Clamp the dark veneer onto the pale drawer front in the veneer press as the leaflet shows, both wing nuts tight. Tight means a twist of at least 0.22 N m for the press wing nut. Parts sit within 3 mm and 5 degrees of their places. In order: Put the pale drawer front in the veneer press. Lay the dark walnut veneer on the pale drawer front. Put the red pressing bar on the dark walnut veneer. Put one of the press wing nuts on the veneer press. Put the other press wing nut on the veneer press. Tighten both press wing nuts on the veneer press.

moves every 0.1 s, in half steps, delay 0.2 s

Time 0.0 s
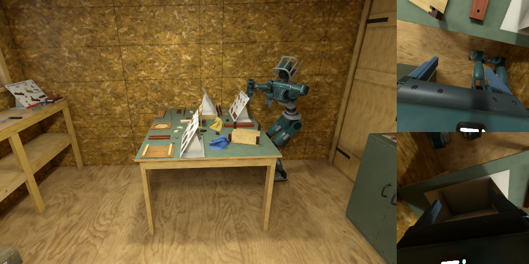C523 R644664871500600499498499400110e659635940 L667652780499600500502500600110e730607739

hold
B500501500
B499504502
B499507503
B498511505
B498514506
B497518508
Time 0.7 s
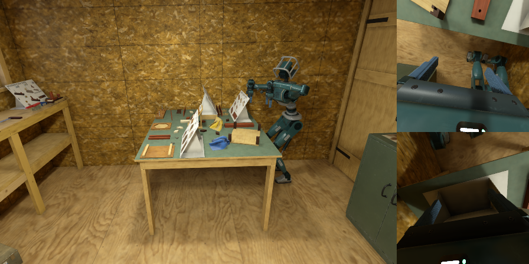C523 R644664869500600499499499400110e659635938 L668652778499600500501500600110e731607738

B497521509
B496524510
B496526511
B495528512
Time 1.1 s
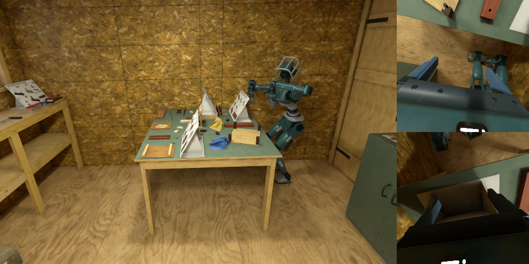C523 R645664859500600499501499400110e659635928 L671652769499600500499500600110e735607730

B495530513
B495533514
B494535515
B494536516
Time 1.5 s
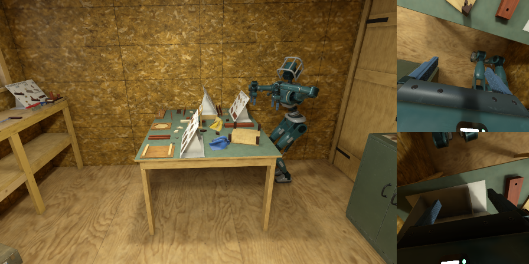C523 R647664842500600499505499400110e658635912 L677652754499600500495500600110e742607717

B494536516
B494537516
B493538516
B493538517
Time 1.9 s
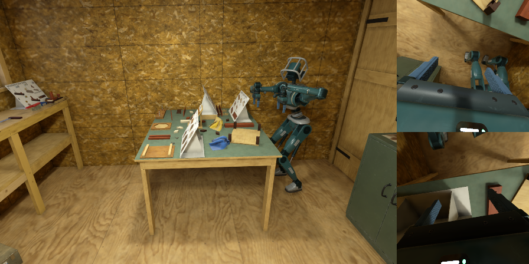C523 R651664822500600499510499400110e659635892 L685652734499600500490500600110e752607701

B494537517
B494536516
B494536515
B494534515
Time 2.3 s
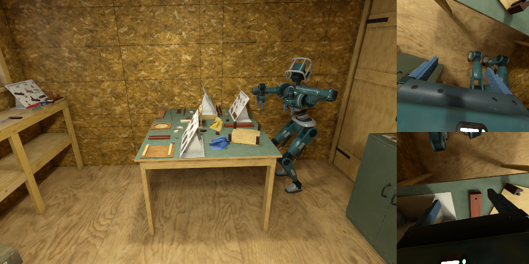C523 R657664800500600499515499401110e660635870 L695652714499600500485500599110e763607684

B495532514
B495530513
B495529512
B496526511
